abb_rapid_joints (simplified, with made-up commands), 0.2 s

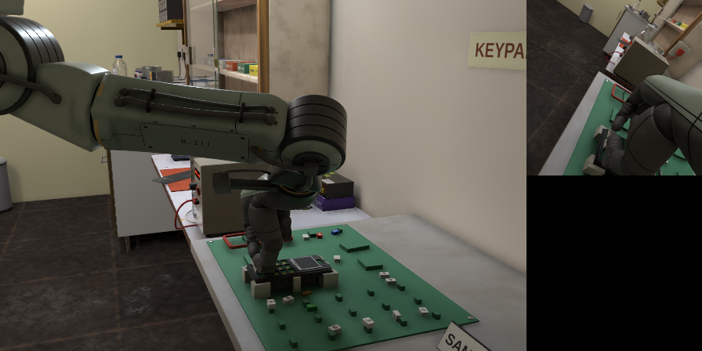R joints 8 6 77 41 -98 -105, 441 85 30, -6 11 -99, -14 98 12, 0, tips 22 42 129, 24 69 131, 8 53 82, -13 50 72. Torso joints 826. Base. Camera 397 -592 342, 7 96 -26, 100 -8 -1
MoveAbsJ [8.0,6.2,77.4,41.4,-98.5,-104.7], v10, fine, tool0;
g_MoveTo 0.0;
Set_thumb [22.0,42.3,128.7];
Set_index [24.3,68.7,131.4];
Set_middle [8.3,52.7,81.6];
Set_ring [-13.2,49.8,72.0];
Set_torso [825.9];
Set_base [0.0,0.0,0.0];

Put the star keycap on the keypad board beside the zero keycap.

Set_thumb [22.0,41.3,128.7];
Set_index [24.3,69.7,131.4];
Set_middle [8.3,52.7,81.8];
Set_ring [-13.2,49.8,72.1];
